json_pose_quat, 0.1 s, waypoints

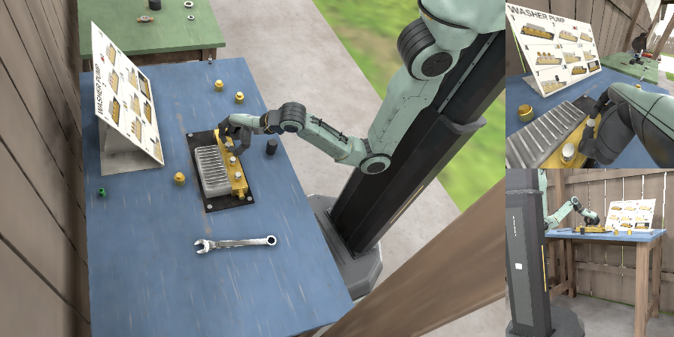R 488 -200 908, 45 6 -89, 22 -98 4, 10, tips 23 36 128, 24 76 129, 8 54 76, -14 51 68. Base. Camera 812 485 1817, -32 -51 -80, -91 41 11
{"arm": {"position": [0.488, -0.200, 0.908], "rotation": [0.006, -0.966, -0.111, -0.235], "gripper": 0.010, "thumb": [0.023, 0.036, 0.128], "index": [0.024, 0.076, 0.129], "middle": [0.008, 0.054, 0.076], "ring": [-0.014, 0.051, 0.068]}, "base": [0.000, 0.000, 0.000]}

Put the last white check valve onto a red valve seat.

{"arm": {"position": [0.488, -0.200, 0.915], "gripper": 0.016, "thumb": [0.022, 0.030, 0.129], "index": [0.023, 0.079, 0.130], "middle": [0.008, 0.051, 0.086], "ring": [-0.014, 0.050, 0.075]}, "base": [-0.001, 0.000, 0.000]}
